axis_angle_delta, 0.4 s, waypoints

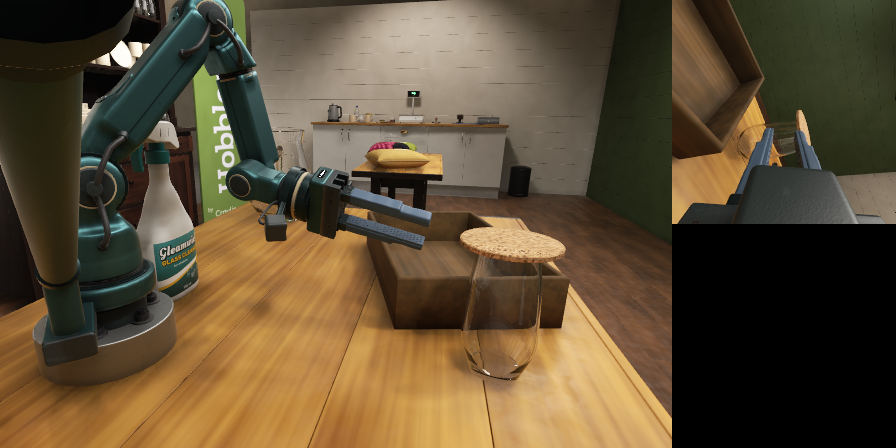R 336 -163 145, 66 -72 -21, -15 -40 91, 27. Camera 9 -514 282, 50 82 -27, 86 -51 1

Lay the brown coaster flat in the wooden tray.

position: -2.5 -2.2 0.7; rotation: -0.89 0.39 -0.24 26.0
